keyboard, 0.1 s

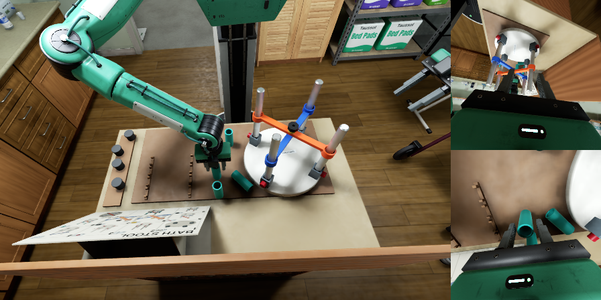R -72 683 371, -1 100 0, 100 1 4, 45. L 470 451 440, -63 76 -14, 21 0 -98, 50. Base. Camera 766, -5 84 54, 100 5 0

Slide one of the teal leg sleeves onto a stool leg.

R> x18
